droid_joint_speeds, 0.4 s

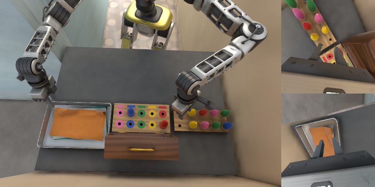R joints 69 20 -50 49 -126 80 -91, 660 -216 889, 31 10 -95, -89 -31 -32, 28. L joints 91 55 -93 91 -107 91 -79, 507 360 937, 13 28 -95, 91 -43 0, 41. Torso joints 392. Base. Camera 730 227 1561, -35 -11 -93, -35 94 2

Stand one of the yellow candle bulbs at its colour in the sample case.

[0.00, 0.00, 0.00, -0.01, 0.00, 0.00, 0.00, 0.74, -0.10, 0.41, -0.04, 0.29, -0.10, -0.12, 0.00, 0.62, 0.000, 0.000, 0.000, 0.000]
